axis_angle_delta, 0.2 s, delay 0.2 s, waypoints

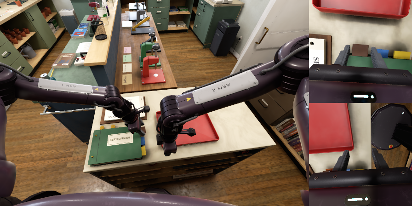R 349 -31 82, 0 0 -100, -98 -21 0, 54. L 453 96 47, 7 -33 -94, -98 -20 0, 50. Base. Head 4 50. Camera 133 7 663, 63 5 -77, 7 -100 0

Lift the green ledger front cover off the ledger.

right position: 0.0 0.0 0.0; rotation: -0.87 -0.12 0.48 0.1
left position: 0.0 0.1 -1.0; rotation: 0.23 -0.30 0.93 0.3
base: 0.0 0.0 0.0
